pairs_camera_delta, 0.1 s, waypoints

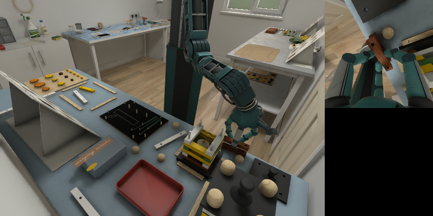R 273 119 623, -3 81 59, -100 -4 1, 26, tips 0 -20 152, 20 11 152, -18 10 152. Base. Camera 501, 3 -81 -58

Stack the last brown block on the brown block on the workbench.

position x=+0 y=+8 z=+6 rotation rx=-0.3 ry=+0.1 rz=+0.4 grip=-14 thumb thumb_x=+0 thumb_y=+2 thumb_z=-1 index index_x=-6 index_y=-4 index_z=-2 middle middle_x=+2 middle_y=-1 middle_z=-1 | base forward=+0 left=+0 turn_left=+0.1
